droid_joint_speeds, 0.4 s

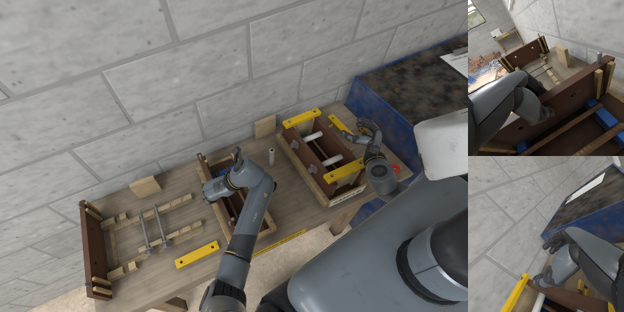R joints -39 32 -7 107 -78 -41 -159, 423 -435 193, 98 3 -21, 3 -100 -1, 61, tips 17 8 124, 27 85 125, 6 86 124, -13 40 66. L joints 20 8 -49 85 -20 -104 129, 536 87 106, 27 -3 -96, -25 -97 -3, 11, tips 17 -32 124, 25 -60 125, 6 -59 125, -13 -57 121. Torso joints 824. Base. Camera 99 185 931, 52 -23 -82, -53 -84 -10

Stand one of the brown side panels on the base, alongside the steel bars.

[0.00, 0.00, 0.00, 0.00, 0.00, 0.00, 0.00, 0.36, 0.000, 0.000, 0.000, 0.000, 0.000, 0.000, 0.000, 0.000, 0.000, 0.000, 0.000, 0.000, 0.00, -0.02, -0.01, -0.07, 0.01, 0.04, 0.01, 1.00, 0.000, 0.000, 0.000, 0.000, 0.000, 0.000, 0.000, 0.000, 0.000, 0.000, 0.000, 0.000, 0.000, 0.000, 0.000, 0.000]
